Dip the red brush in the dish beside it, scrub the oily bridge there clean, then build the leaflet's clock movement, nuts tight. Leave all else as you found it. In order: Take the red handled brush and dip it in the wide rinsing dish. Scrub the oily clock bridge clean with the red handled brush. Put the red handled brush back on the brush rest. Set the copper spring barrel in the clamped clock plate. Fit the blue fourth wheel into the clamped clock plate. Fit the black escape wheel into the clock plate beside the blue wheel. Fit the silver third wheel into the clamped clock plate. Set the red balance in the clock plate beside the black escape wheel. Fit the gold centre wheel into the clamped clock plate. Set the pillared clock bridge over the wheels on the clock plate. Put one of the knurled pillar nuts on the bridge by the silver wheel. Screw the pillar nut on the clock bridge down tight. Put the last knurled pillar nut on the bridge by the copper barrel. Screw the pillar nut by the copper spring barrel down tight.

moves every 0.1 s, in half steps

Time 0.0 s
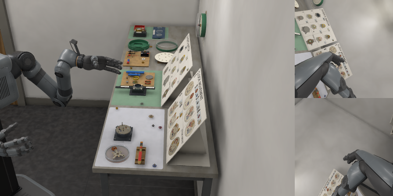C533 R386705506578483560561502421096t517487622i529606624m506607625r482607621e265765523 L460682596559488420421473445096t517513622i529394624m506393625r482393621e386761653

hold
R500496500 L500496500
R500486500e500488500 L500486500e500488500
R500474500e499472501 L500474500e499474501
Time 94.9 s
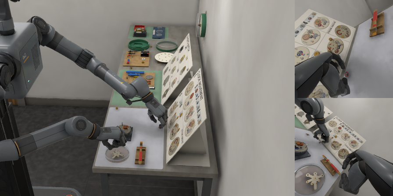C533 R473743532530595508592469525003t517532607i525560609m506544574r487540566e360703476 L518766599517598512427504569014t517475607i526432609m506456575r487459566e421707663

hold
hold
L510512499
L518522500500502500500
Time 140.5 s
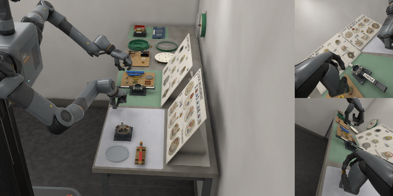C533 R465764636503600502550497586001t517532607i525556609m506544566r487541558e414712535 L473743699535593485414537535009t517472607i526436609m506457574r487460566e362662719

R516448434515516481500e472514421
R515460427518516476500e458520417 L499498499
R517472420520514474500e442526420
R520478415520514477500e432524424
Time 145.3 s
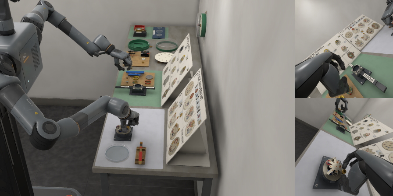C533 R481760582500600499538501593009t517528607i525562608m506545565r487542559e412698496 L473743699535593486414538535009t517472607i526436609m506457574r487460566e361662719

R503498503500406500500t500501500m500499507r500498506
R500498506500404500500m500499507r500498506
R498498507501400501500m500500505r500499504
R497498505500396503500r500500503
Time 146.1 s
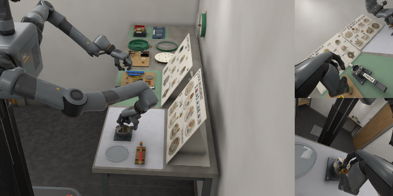C533 R481759584500600501411500545008t517529607i525563608m506544575r487540567e432687530 L473743699535593486414537535009t517472607i526436609m506457574r487460566e361662719

R497498500499464501500
hold
hold
R499500499
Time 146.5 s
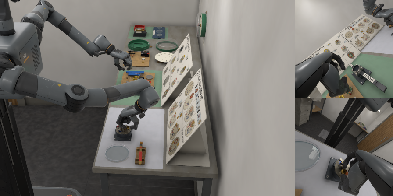C533 R481759583500600501407500537008t517529607i525563608m506544575r487540567e433686536 L473743698535593486414537535009t517472607i526436609m506457574r487460566e361662719

hold
hold
hold
hold
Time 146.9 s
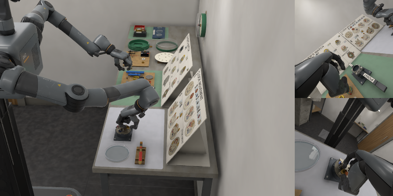C533 R481759584500600500407500537008t517529607i525563608m506544575r487540567e433686536 L473743699535593485414538535009t517472607i526436609m506457574r487460566e361662719

Re504490499
Re507478499
Re508474500
R500500500e508474503
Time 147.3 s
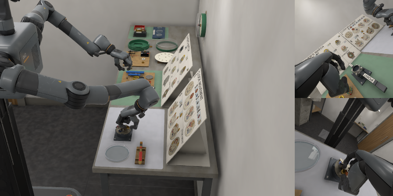C533 R480759584500600500407500537008t517529607i525563608m506544575r487540567e434682536 L473743699535593486414537535009t517472607i526436609m506457574r487460566e362662719

Rt500504500i500497500e507478505
R500500500500502500500t500505500i500496500
R500498500500504500500
R500498500500506500500i500496500
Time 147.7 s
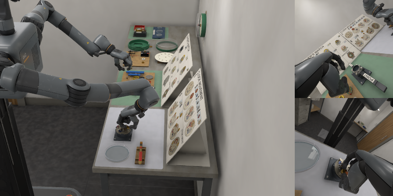C533 R481759584500600500408500539002t517533607i525559608m506544575r487540567e435679537 L473743699535593486414537535009t517472607i526436609m506457574r487460566e362662719

R500500500500510500500t500497500i500496500
R500500500500520500500t500498500i500500501
R501500499500536500500t501503499i500498499m500500499r500500499
R503500497500566500500t501507497i500495496m500500497r500500497
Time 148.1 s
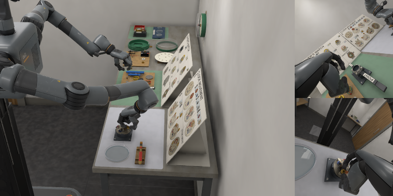C533 R481759584500600500419500559002t517532607i525558609m506544574r487540566e435680531 L473743699535593485414538535009t517472607i526436609m506457574r487460566e361662719

R504500496500592500500t501508497i499494496
R503498495501604499500t501507497i499494497m500500497r500500497e472492382
R502496493501604499500m500500497r500500497
R500498494503594500500t502507498i499492497m500500497r500500497
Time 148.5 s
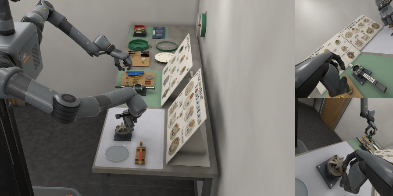C533 R482759583500600499481501598000t516535606i525557608m506544570r487540562e430678508 L473743699535593485414537535009t517472607i526436609m506457574r487460566e362662719

R500500494503586500500m500500497r500500497e479464438
R499500496501576499500t502508497i499491496m500500497r500500497
R496500496501566499500t503508497m500500497e485476465
R495500497501560501500m500500497r500501498e473518467
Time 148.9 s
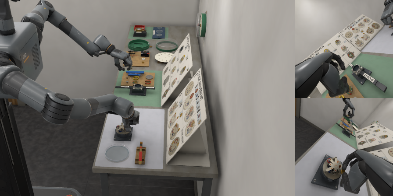C533 R482759582500600499535501594000t515535607i525556609m506544566r487540559e426671498 L473743699535593485414537535009t517472607i526436609m506457574r487460566e362662719

R493500498501562501500
R493500498501570499500m500501498r500501498
R494500500500576497500
R494500500499586499500
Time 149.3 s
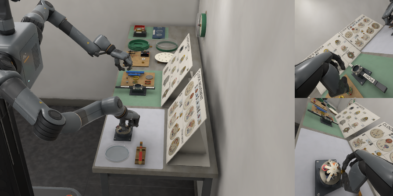C533 R482759581499600500578501563000t515536607i525556609m506545564r487542557e418684493 L474743698534593486414537535009t517472607i526436609m506457574r487460566e362662719

R493500498499598499500i499491495m500500499r500501499e470584524
R493500501500604497500
R493500501499606499500e494568562
R493500501499608499500
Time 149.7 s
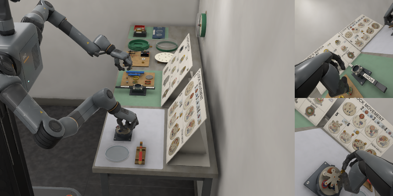C533 R481759581499600501599501490000t515536607i525556609m506545563r486543556e413701501 L473743698535593486414537535009t517472607i526436609m506457574r487460566e362662719

R493500504497608500500e511548593
R494500505497606500500e517534600
R495500507497606500500e514526606
R495500507497594500500e507522601
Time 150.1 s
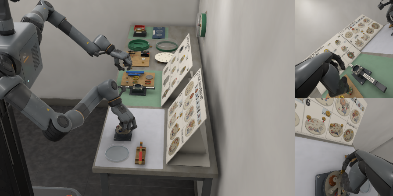C533 R480759581501600501563501422000t515536607i525556609m506545563r486543556e415709521 L473743698535593486414537535009t517472607i526436609m506457574r487460566e362662719

R495502507499572501500e504510580
R497500505499558501500e517490555
R498500507499552501500e548450530
R498500507499542501500e554438516
